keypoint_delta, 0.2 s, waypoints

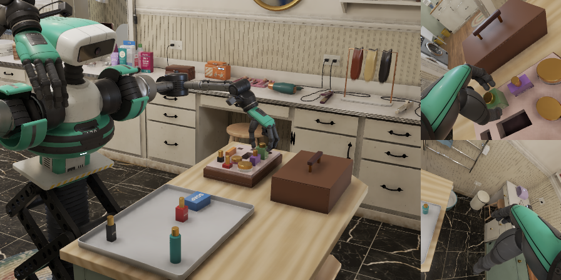R -332 262 1034, 0 100 0, 63 0 -77, 96, tips 15 -12 123, 21 106 124, 4 106 125, -13 107 122, -28 104 102. L 190 598 1688, -1 100 -2, -87 0 50, 45, tips 14 -17 124, 24 -76 125, 6 -77 125, -10 -41 61, -22 -40 56. Base. Camera 691, 0 32 95, 100 -1 0

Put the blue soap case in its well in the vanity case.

R500500500499500498501499500 L492473477480496513490502485t501507500i500492500m500492500r500502503l501501503 B500500500
